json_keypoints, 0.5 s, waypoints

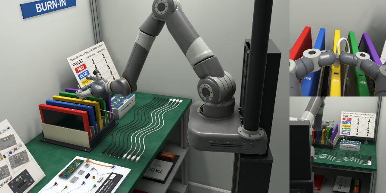R 728 -191 261, 95 -24 -21, -23 -97 7, 4, tips 0 -15 159, 30 95 176, 0 12 161, -30 99 175. Base. Camera 108 1139 854, 19 -89 -41, -98 -19 -6
{"arm": {"points": [614.3, -162.3, 286.4, 730.7, -179.4, 259.9, 725.2, -202.6, 261.6], "thumb": [0.0, -15.3, 158.8], "index": [30.3, 95.0, 176.3], "middle": [0.0, 11.9, 160.6], "ring": [-30.3, 99.1, 174.9]}, "base": [0.0, 0.0, 0.000]}

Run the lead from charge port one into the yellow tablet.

{"arm": {"points": [614.6, -162.8, 282.4, 730.7, -181.7, 256.4, 725.9, -201.6, 257.8], "thumb": [0.0, -1.4, 149.8], "index": [30.3, 95.2, 175.7], "middle": [0.0, -7.1, 148.1], "ring": [-30.3, 111.1, 167.9]}, "base": [0.2, 0.0, 0.000]}
